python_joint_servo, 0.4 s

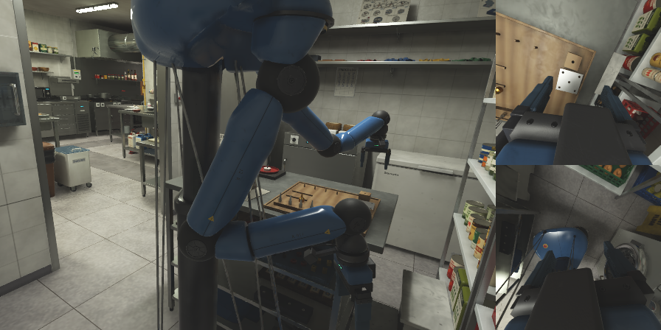R joints 0 -31 140 0 -100 -4, 269 -215 918, 15 0 -99, 8 -100 1, 94. L joints 32 47 69 -4 -108 36, 604 552 1062, 8 12 -99, 93 -36 3, 94. Torso joints 735. Base. Camera 21 -757 1383, -1 96 -26, 100 2 5
right.servo_j([0.000, -0.548, 2.452, 0.001, -1.753, -0.076])
right.gripper.move(0.094)
left.servo_j([0.550, 0.819, 1.199, -0.062, -1.884, 0.633])
left.gripper.move(0.094)
torso.move(0.735)
base.move(0.000, 0.000, 0.000)

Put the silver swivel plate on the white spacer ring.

right.servo_j([0.001, -0.548, 2.451, 0.001, -1.753, -0.077])
left.servo_j([0.538, 0.685, 1.169, -0.021, -1.808, 0.581])
